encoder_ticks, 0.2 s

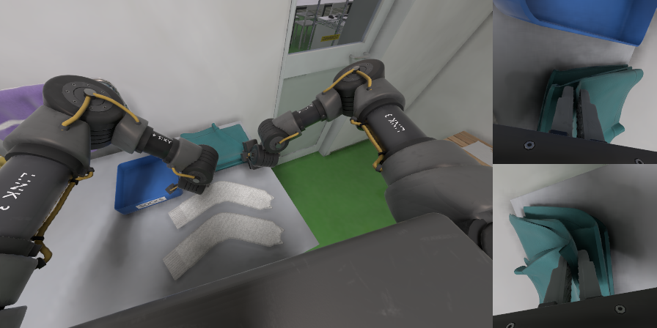R joints 93 23 -124 112 -42 -54 68, 594 -143 852, 72 11 -68, -68 -10 -73, 10. L joints 97 -6 -130 107 -77 -44 130, 561 84 852, 72 11 -68, 68 10 73, 6. Torso joints 710. Base. Head -15 52. Camera 123 -20 1398, 59 -16 -79, -26 -97 0
3102,2310,637,3324,1573,1429,2817,10,3147,1977,564,3266,1170,1543,3530,6,710,0,0,2048,1878,2640

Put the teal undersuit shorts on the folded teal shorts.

3103,2310,638,3325,1570,1429,2820,5,3148,1976,565,3267,1169,1545,3532,5,710,0,0,2048,1878,2640
